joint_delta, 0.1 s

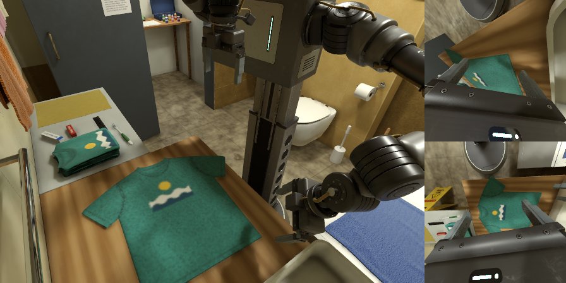R joints 126 -7 -89 118 -69 30 -140, 313 50 1243, 0 0 -100, 0 100 0, 110. L joints 62 71 -78 107 -61 14 74, 418 366 994, 0 -52 -85, 77 55 -33, 110. Torso joints 874. Base. Camera 799 502 1513, -56 -56 -62, -71 70 0

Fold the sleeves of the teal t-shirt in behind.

R499500500501500499501500 L587401397486478442418500 B500500500
